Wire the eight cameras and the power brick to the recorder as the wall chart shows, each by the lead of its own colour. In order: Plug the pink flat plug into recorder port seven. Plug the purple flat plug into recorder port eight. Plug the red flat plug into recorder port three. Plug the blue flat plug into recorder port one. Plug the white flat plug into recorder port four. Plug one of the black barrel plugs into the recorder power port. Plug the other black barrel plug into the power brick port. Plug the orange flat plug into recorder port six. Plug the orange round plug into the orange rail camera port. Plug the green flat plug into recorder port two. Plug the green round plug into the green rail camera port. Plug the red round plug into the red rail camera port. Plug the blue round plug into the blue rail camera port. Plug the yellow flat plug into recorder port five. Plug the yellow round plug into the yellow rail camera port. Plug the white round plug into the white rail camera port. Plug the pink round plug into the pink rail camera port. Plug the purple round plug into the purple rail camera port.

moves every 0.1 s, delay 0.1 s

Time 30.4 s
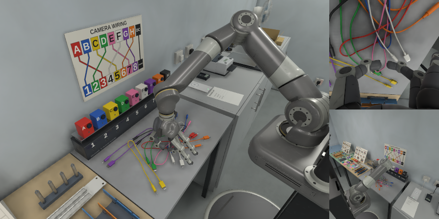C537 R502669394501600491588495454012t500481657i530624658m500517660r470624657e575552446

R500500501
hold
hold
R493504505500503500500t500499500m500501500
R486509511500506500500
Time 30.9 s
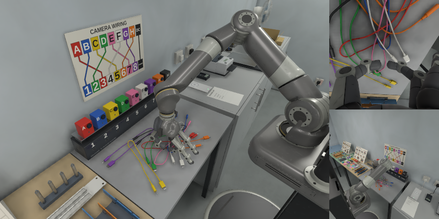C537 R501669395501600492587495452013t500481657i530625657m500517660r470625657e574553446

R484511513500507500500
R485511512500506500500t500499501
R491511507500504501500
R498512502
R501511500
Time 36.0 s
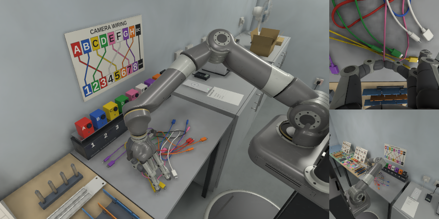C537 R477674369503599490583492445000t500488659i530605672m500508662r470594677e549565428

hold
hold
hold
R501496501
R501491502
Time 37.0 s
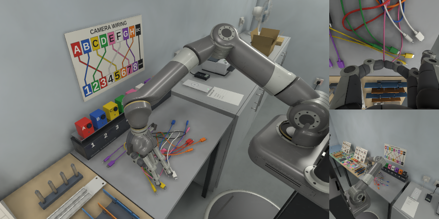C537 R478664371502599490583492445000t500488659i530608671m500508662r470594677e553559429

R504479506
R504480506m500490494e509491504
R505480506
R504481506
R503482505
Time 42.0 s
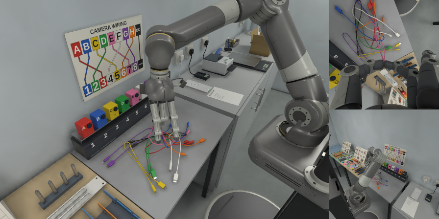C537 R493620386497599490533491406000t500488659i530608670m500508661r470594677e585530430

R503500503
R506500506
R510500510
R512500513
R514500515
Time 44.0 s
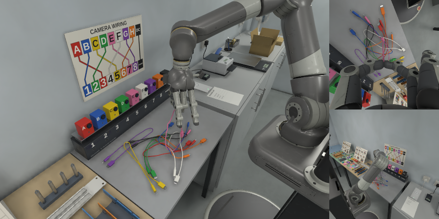C537 R512621406497599490533491406000t500488659i530608670m500508661r470594677e607526436

hold
hold
hold
hold
hold
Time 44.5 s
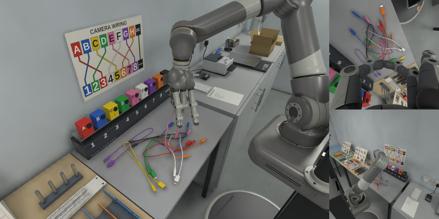C537 R512621406497599490533491406000t500488659i530608670m500508661r470594677e607526436

R500500500
hold
hold
hold
hold
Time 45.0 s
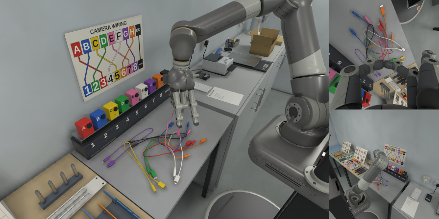C537 R512621406497599490533491406000t500488659i530608670m500508661r470594677e607526436

hold
hold
hold
hold
hold
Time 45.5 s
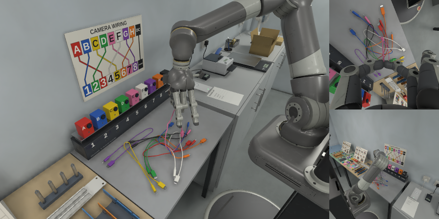C537 R512621406497599490533491406000t500488659i530608670m500508661r470594677e607526436

hold
hold
hold
hold
hold
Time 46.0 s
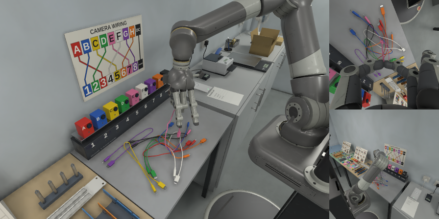C537 R512621406497599490533491406000t500488659i530608670m500508661r470594677e607526436

hold
hold
hold
hold
hold
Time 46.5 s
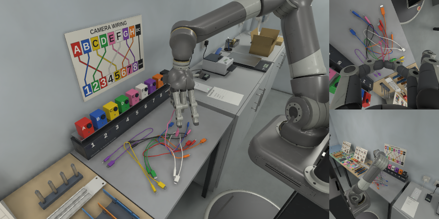C537 R512621406497599490533491406000t500488659i530608670m500508661r470594677e607526436

hold
hold
hold
hold
hold
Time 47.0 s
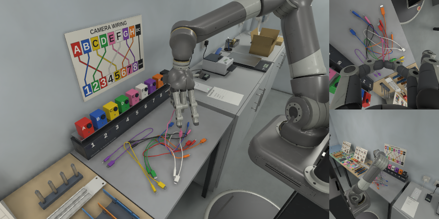C537 R512621406497599490533491406000t500488659i530608670m500508661r470594677e607526436

hold
hold
hold
hold
hold
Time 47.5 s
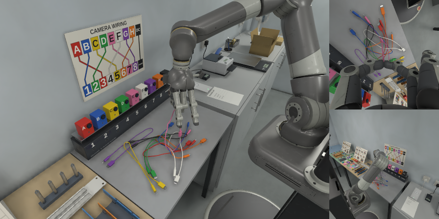C537 R512621406497599490533491406000t500488659i530608670m500508661r470594677e607526436

hold
hold
hold
hold
hold
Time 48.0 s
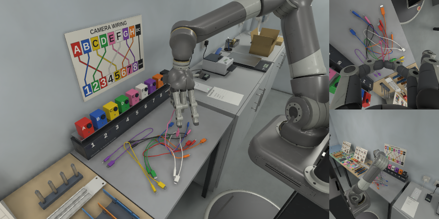C537 R512621406497599490533491406000t500488659i530608670m500508661r470594677e607526436

hold
hold
hold
hold
hold
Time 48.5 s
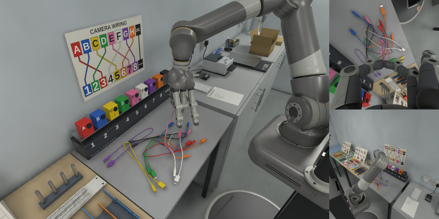C537 R512621406497599490533491406000t500488659i530608670m500508661r470594677e607526436

hold
hold
hold
hold
hold
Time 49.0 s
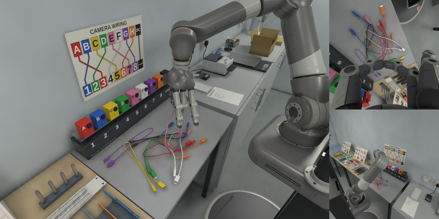C537 R512621406497599490533491406000t500488659i530608670m500508661r470594677e607526436

hold
hold
hold
hold
hold
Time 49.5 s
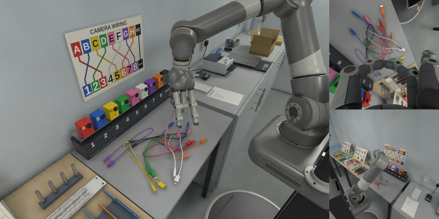C537 R512621406497599490533491406000t500488659i530608670m500508661r470594677e607526436

hold
hold
hold
hold
hold
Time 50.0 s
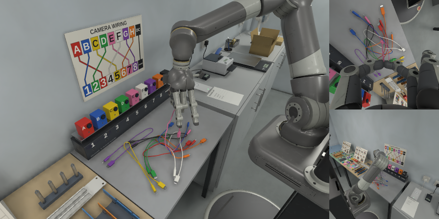C537 R512621406497599490533491406000t500488659i530608670m500508661r470594677e607526436

hold
hold
hold
hold
hold
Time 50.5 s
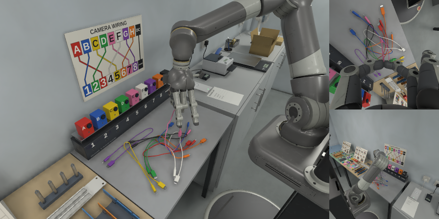C537 R512621406497599490533491406000t500488659i530608670m500508661r470594677e607526436

hold
hold
hold
hold
hold
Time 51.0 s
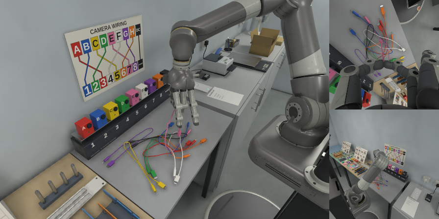C537 R512621406497599490533491406000t500488659i530608670m500508661r470594677e607526436

hold
hold
hold
hold
R498498497
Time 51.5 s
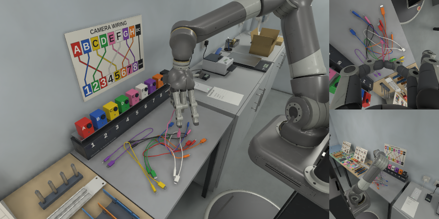C537 R512621406497599490533491406000t500488659i530608670m500508661r470594677e607526436

R495495493
R492492489
R490490486
R488488483
R487487482
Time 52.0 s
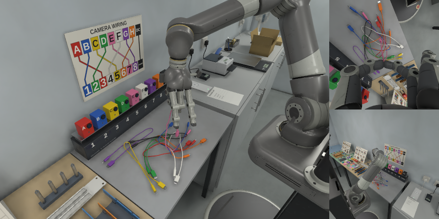C537 R508617399497599490533491406000t500488659i530608670m500508661r470594677e602525433

R487486482
R488485483500500501500
R489483484
R489481486
R491479488
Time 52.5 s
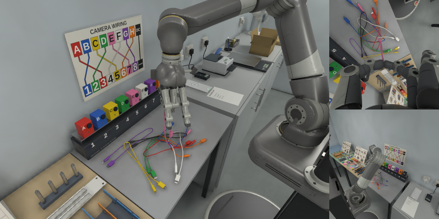C537 R501608390496599490533492406000t500488659i530608670m500508661r470594677e596524428

R492478489
R494477490
R494476492
R495477494
R496479494
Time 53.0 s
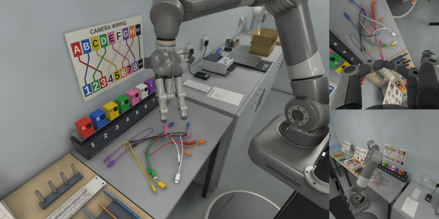C537 R497595385496599490533492406000t500488659i530608670m500508661r470594677e594521422

R497484495
R497490497
R498495499
hold
R501500500
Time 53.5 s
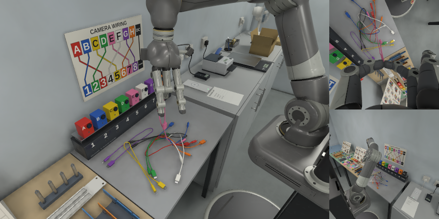C537 R496590384496599490533492406000t500488659i530608670m500508661r470594677e593521420

hold
hold
hold
hold
hold
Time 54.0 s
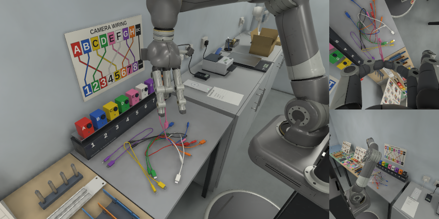C537 R496590384496599490533492406000t500488659i530608670m500508661r470594677e593521421

hold
hold
hold
hold
hold
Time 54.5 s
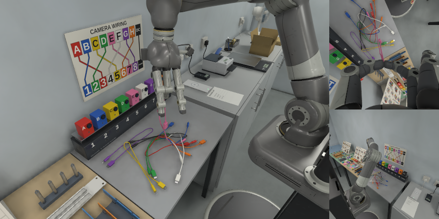C537 R496590384496599490533492406000t500488659i530608670m500508661r470594677e593521421

hold
hold
R498501496
R495503492
R490505487499500502500e490505503
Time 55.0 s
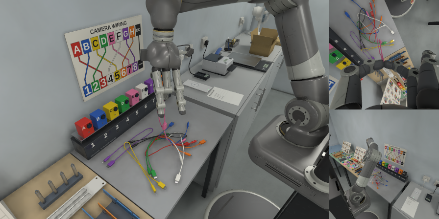C537 R495590382496599490533492406000t500488659i530608670m500508661r470594677e592521420

R487507483499500503500
R486508481499499504500
R485508478498499505500
R485509477498499505500
R484509478498499506500
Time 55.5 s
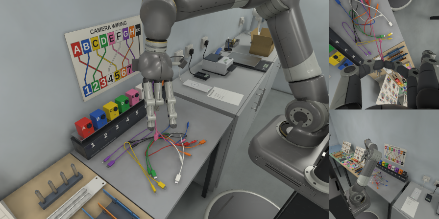C537 R487595371489599487535492407000t500488659i530608670m500508661r470594677e584524420

R484508478498499506500
R485507478497499506500
R484506478497499507500
R484504477497499507500e490506500
R484502477497499506500e489506499
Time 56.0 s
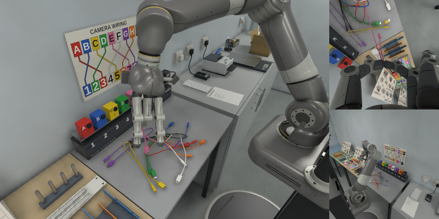C537 R478599358479596483537492408000t500488659i530608670m500508661r470594677e578527419

R484500477497499506500e489505496
R484499477498499506500e490504495
R484498477498499506500e489504494
R483497477498499506500e489504493
R484497477498500505500e488505492
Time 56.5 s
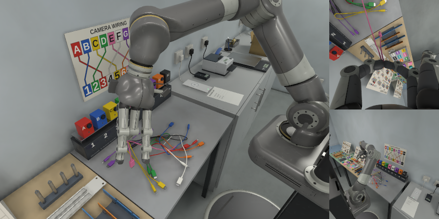C537 R468599345470593478540492409000t500488659i530608670m500508661r470594677e571530415

R485497478498500505500e488505491
R486498480498499504500
R490498485
R494499491499500502500
R497499496
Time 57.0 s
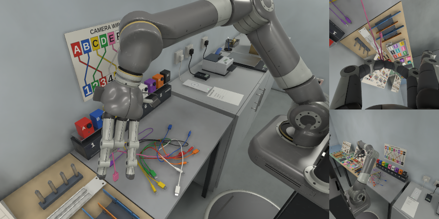C537 R462598335465591476541491409000t500488659i530608670m500508661r470594677e565532411

hold
R500499500
hold
hold
hold
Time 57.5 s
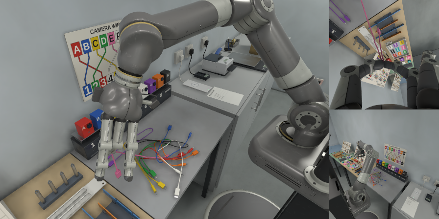C537 R461598335464590476541492409000t500488659i530608670m500508661r470594677e565532411

hold
hold
hold
hold
hold
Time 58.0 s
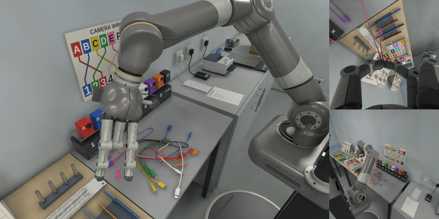C537 R461598335464590476541492409000t500488659i530608670m500508661r470594677e565532411

hold
hold
hold
hold
R500496503
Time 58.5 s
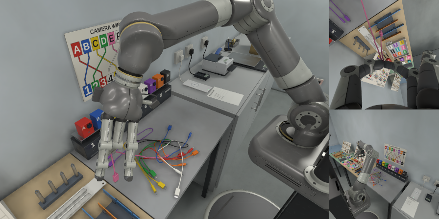C537 R461598335464590476541492409000t500488659i530608670m500508661r470594677e565532411

R501492506
R502487510
R503483513
R503481515
R503480516
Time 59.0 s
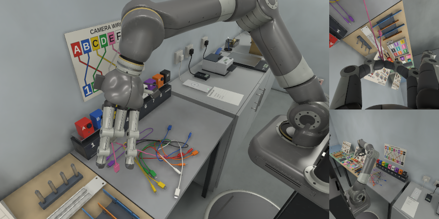C537 R462590341464590476541492409000t500488659i530608670m500508661r470594677e569530412

R503479516
R503479517
R503479517
R503479517
R503479516
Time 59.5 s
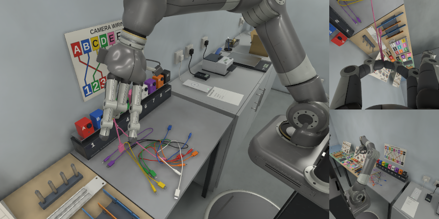C537 R464578350464590476541492409000t500488659i530608670m500508661r470594677e575527414

R502479516
R502478517
R503479517
R503480515e503499502
R502482513
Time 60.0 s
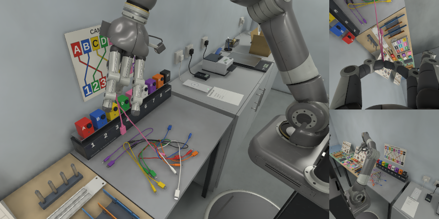C537 R465566360464590475541491409000t500488659i530608670m500508661r470594677e578525415

R501487511
R501491507
R501496503
hold
R500500500
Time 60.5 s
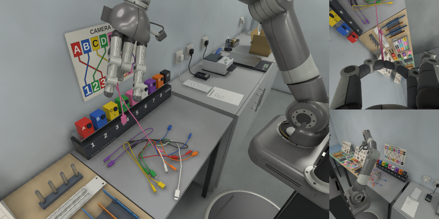C537 R466563363464590476541491409000t500488659i530608670m500508661r470594677e579525415

hold
hold
hold
hold
hold
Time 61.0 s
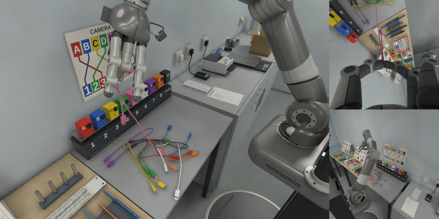C537 R466563363464590476541492409000t500488659i530608670m500508661r470594677e579525415

hold
hold
hold
hold
hold
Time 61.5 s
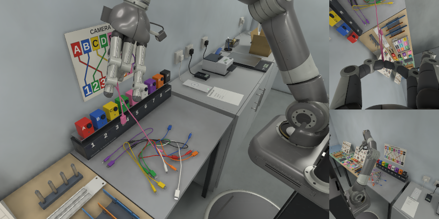C537 R466563363464590476541492409000t500488659i530608670m500508661r470594677e579525415

R504498503
R509497506
R516495510
R521494513
R525493516
